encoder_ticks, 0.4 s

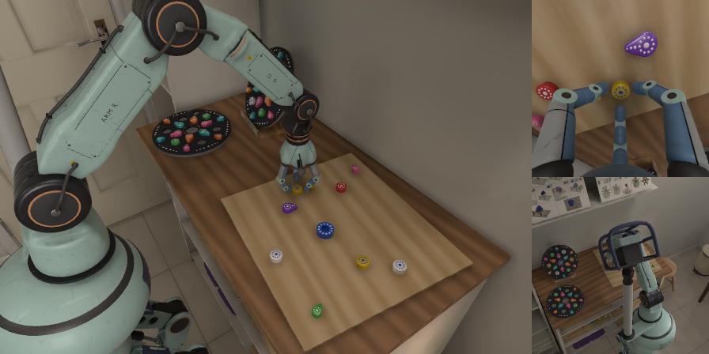R joints 3 34 97 1 40 -123, 502 -29 43, 0 0 -100, -49 87 0, 40, tips 0 -28 147, 24 14 146, -24 14 146. Torso joints 258. Base. Camera 66 -633 721, 37 66 -66, 85 -52 -5
2083,2432,3154,2055,2508,652,40,0,-28,147,24,14,146,-24,14,146,258,0,0,2048

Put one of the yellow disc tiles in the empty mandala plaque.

2083,2447,3154,2055,2491,652,38,0,-25,147,22,13,146,-22,13,146,258,0,0,2048
